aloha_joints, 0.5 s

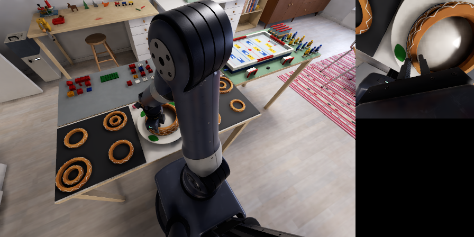R joints -16 24 117 0 39 -40, 357 84 79, 0 0 -100, 82 -57 0, 24. Torso joints 482. Base. Camera 5 126 694, 50 -22 -84, -40 -92 0
[-0.274, 0.417, 2.040, -0.002, 0.688, -0.690, 0.22, 0.482, 0.000, 0.000, 0.000]

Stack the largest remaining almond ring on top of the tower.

[-0.109, 0.397, 1.936, -0.003, 0.811, -0.709, 0.22, 0.482, 0.000, 0.000, 0.000]
